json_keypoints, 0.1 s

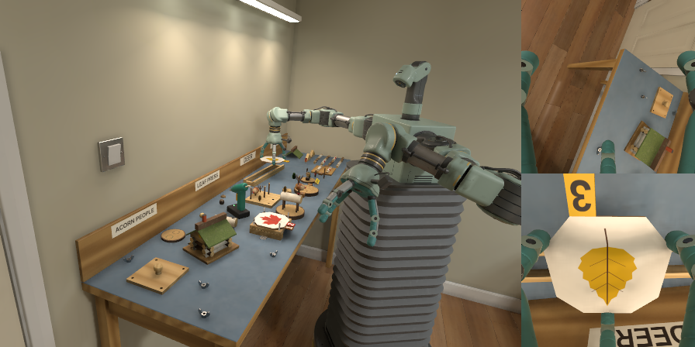R 420 -593 107, -1 1 -100, 92 39 0, 127, tips 0 -72 148, 61 35 148, -63 36 148. L 451 465 253, 52 33 -79, 67 41 62, 142, tips 0 82 147, 71 -41 147, -71 -41 147. Base. Camera 744 1132 597, -14 -94 -31, -99 13 5
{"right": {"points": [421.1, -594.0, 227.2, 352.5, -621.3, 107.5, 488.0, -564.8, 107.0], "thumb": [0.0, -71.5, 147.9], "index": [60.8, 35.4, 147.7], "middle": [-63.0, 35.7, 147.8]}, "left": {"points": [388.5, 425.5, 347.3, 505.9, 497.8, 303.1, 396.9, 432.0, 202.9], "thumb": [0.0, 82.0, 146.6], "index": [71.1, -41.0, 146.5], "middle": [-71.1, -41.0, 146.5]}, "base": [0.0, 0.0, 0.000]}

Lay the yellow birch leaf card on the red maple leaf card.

{"right": {"points": [421.0, -589.2, 230.0, 359.4, -614.4, 110.3, 481.2, -563.4, 109.7], "thumb": [0.0, -62.7, 149.4], "index": [47.2, 29.8, 149.7], "middle": [-48.3, 28.4, 150.3]}, "left": {"points": [388.4, 430.6, 345.5, 505.7, 502.9, 301.1, 396.6, 436.7, 201.1]}, "base": [5.1, 29.2, -0.050]}
